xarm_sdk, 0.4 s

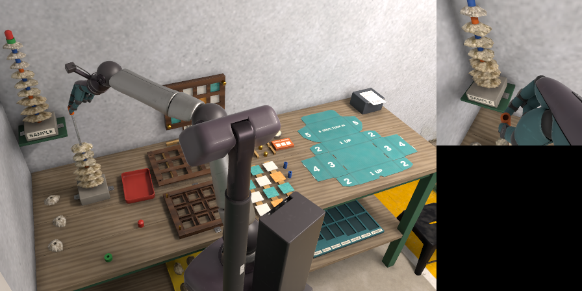R 703 177 410, 20 55 -81, 94 -34 0, 2, tips 15 36 123, 16 61 124, 7 45 63, -10 43 56, -22 42 51. Base. Camera -425 540 1152, 57 -52 -64, -67 -74 1
arm.set_servo_cartesian([703.3, 177.1, 410.4, -179.8, -36.0, 70.2])
arm.set_gripper_position(18)
arm.move_thumb(15.1, 36.1, 123.4)
arm.move_index(15.8, 60.9, 124.2)
arm.move_middle(6.7, 45.2, 62.7)
arm.move_ring(-9.8, 43.2, 55.6)
arm.move_little(-21.7, 42.1, 50.9)
base.move(0.0, 0.0, 0.0)

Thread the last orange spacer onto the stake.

arm.set_servo_cartesian([703.4, 177.7, 402.1, -179.9, -36.0, 70.4])
arm.set_gripper_position(0)
arm.move_thumb(16.1, 46.3, 119.8)
arm.move_index(17.4, 50.5, 120.9)
arm.move_middle(6.7, 44.6, 62.7)
arm.move_ring(-10.0, 42.7, 55.8)
arm.move_little(-21.1, 41.7, 51.1)
